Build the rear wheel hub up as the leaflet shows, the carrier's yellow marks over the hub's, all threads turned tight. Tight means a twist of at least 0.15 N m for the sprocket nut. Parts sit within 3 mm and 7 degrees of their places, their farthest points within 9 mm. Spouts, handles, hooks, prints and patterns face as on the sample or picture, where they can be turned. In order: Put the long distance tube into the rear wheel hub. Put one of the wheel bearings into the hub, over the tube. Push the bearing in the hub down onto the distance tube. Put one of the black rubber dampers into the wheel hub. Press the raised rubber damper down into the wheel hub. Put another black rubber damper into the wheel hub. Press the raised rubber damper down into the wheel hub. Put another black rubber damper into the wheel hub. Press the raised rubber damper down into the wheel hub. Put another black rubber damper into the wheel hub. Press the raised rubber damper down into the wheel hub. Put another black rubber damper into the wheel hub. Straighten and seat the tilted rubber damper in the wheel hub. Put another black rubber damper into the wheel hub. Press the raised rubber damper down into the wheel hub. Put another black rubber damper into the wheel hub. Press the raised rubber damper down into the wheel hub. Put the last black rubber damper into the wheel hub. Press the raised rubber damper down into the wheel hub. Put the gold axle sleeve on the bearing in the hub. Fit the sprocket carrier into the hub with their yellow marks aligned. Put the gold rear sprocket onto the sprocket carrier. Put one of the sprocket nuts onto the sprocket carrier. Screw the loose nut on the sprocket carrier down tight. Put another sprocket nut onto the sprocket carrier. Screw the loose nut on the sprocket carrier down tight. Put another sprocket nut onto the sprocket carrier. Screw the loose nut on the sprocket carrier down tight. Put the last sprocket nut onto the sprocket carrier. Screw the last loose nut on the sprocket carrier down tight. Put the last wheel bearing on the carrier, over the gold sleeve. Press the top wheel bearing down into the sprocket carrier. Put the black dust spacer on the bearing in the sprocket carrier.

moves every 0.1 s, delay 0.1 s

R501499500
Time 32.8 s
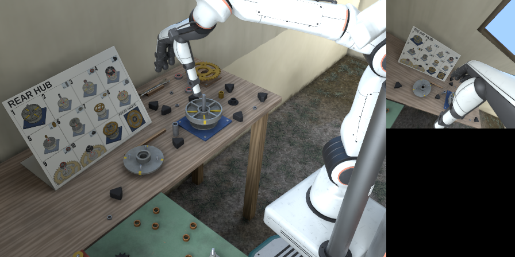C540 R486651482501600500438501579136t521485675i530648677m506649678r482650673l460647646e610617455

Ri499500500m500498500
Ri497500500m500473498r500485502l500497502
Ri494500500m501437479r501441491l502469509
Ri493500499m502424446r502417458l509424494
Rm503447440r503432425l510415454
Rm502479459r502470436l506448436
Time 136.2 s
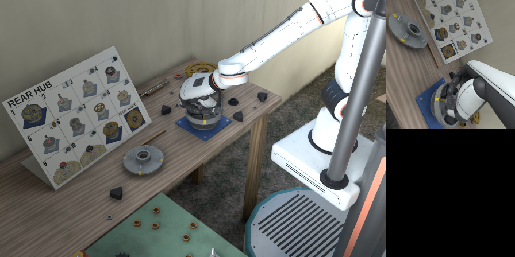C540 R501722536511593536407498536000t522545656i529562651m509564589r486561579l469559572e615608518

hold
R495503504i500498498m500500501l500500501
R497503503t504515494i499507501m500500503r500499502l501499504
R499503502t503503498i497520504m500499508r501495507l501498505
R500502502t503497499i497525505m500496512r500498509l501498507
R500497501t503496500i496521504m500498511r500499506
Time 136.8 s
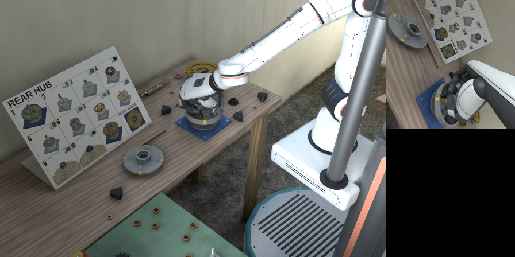C540 R501722536511593536407497536003t522545655i527576654m509563595r486558584l469557576e615608518

R500491501t503496501m500500507r500500504
R500487500m500501504r500500503l500500502
R501487501t500500499r500500503l500500502
R501492501t499501500r500500503l500500502
R501497500t499501500r500500503l501500502
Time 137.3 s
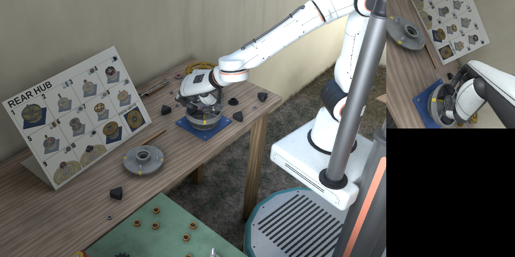C540 R501718536511593536407497536015t525541654i524592657m509562605r486558591l469557582e618608518

hold
Rr500500501l501499501
Rl500499501
hold
R502498501499498500500t500505500i501495500
R502496501498496500500l501500501
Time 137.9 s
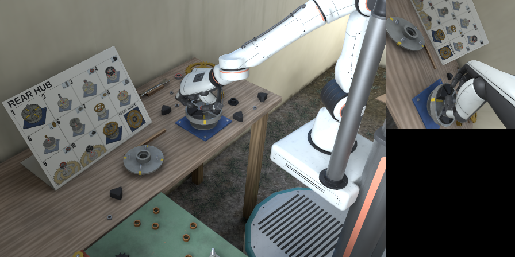C540 R501717536511593536406497535013t524542655i525591657m509562605r486557594l469556584e618608518

R503496501497492501500i500495500
R503498501495488501500t500502500i500495500
R504501501494486501500t500502500i500495500
R503501501493485501500t500503500i501495500
R503501502493486500500t500503500i501495500
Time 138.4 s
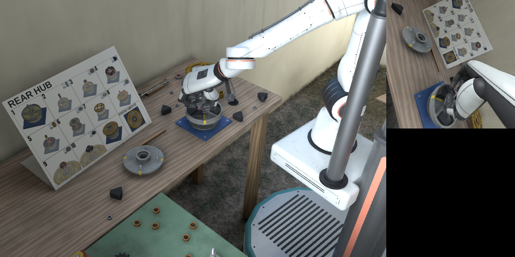C540 R502717536503596529401499514003t524548655i526583657m509562605r486557594l470556585e627608518

R502500502494488500500t500504500
R501500502495489501500t500504500
R501501502496490500500t500504500
R501501502496492500500t500502498i500497498r500500499l500500499
R501501502496493499500t500500499i500500499r500499500l500499500
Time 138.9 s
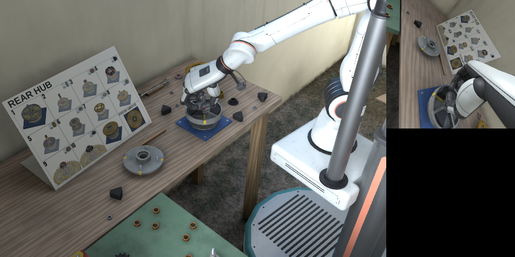C540 R502718536498598521400500493000t524553655i526579657m509562605r486557594l470556585e628608517

R502500502496492499500t500501500l500499500
R502501501496491499500i500501501l500500501
R502501501496490499500l500501500
R501502501496489499500
R501504501496490499500
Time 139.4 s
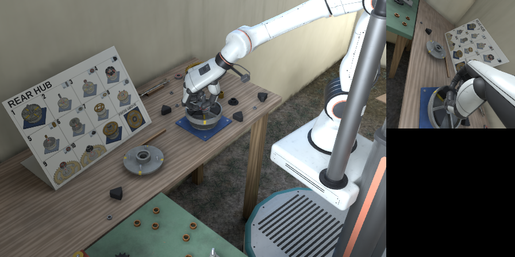C540 R502719536497599513403501476000t525554655i526579657m509562605r486557594l469556585e625608517

R501505501496492499500
R500502501498495499500
hold
R501500500
hold
